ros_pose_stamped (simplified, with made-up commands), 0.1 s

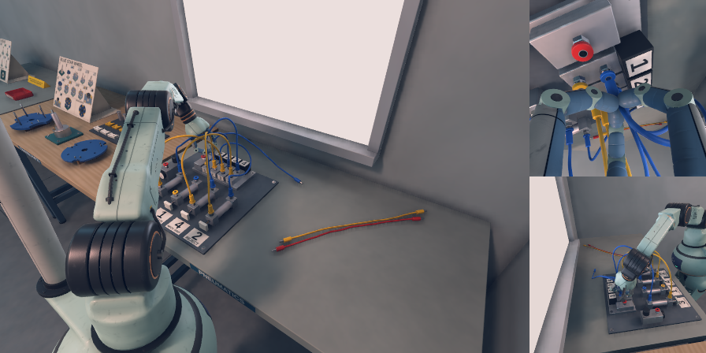R 549 348 95, 17 -46 -87, 63 -63 46, 1, tips 0 -8 130, 9 4 134, -8 2 133. Base. Camera -118 -371 693, 65 46 -60, 57 -82 -1
pose: {position: {x: 0.5488, y: 0.3479, z: 0.0954}, orientation: {x: 0.901, y: 0.349, z: -0.004, w: 0.256}}
gripper: {position: 0.0010}
thumb: {thumb_x: 0.0000, thumb_y: -0.0076, thumb_z: 0.1297}
index: {index_x: 0.0092, index_y: 0.0036, index_z: 0.1337}
middle: {middle_x: -0.0076, middle_y: 0.0022, middle_z: 0.1327}
base: {forward: 0.0000, left: 0.0000, turn_left: 0.000}

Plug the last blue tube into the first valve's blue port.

pose: {position: {x: 0.5483, y: 0.3459, z: 0.0875}, orientation: {x: 0.901, y: 0.349, z: -0.006, w: 0.258}}
gripper: {position: 0.0000}
thumb: {thumb_x: 0.0000, thumb_y: -0.0028, thumb_z: 0.1268}
index: {index_x: -0.0066, index_y: -0.0038, index_z: 0.1217}
middle: {middle_x: 0.0054, middle_y: -0.0037, middle_z: 0.1223}
base: {forward: -0.0001, left: 0.0000, turn_left: 0.000}
